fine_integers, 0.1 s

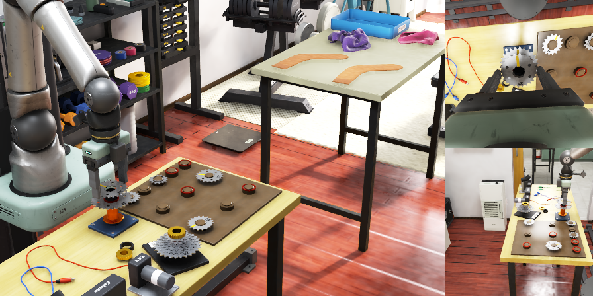R 373 -67 102, 0 0 -100, -1 100 0, 79. Camera 1442 -1097 900, -53 73 -43, 81 58 -1
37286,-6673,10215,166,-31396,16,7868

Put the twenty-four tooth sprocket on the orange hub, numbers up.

37286,-6673,9915,216,-31395,17,6879
